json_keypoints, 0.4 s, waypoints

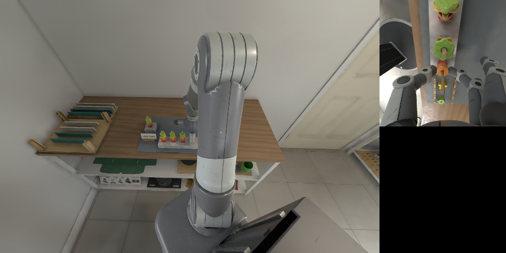R 435 -186 87, 0 0 -100, 82 -57 0, 24, tips 0 -25 175, 30 95 177, 0 22 178, -30 94 176. Base. Head -33 49. Camera 5 114 789, 55 -36 -75, -55 -84 0
{"arm": {"points": [434.7, -185.8, 207.3, 417.0, -173.5, 87.3, 453.0, -198.6, 87.4], "thumb": [0.0, -25.4, 175.3], "index": [30.3, 94.7, 176.6], "middle": [0.0, 21.8, 177.5], "ring": [-30.3, 94.1, 175.9]}, "base": [0.0, 0.0, 0.000], "head": [-0.578, 0.854]}

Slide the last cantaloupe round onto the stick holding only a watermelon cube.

{"arm": {"points": [435.2, -186.1, 217.4, 414.4, -171.6, 97.3, 456.8, -201.2, 97.5], "thumb": [0.0, -30.1, 175.5], "middle": [0.0, 26.4, 177.9], "ring": [-30.3, 94.2, 175.8]}, "head": [-0.577, 0.854]}
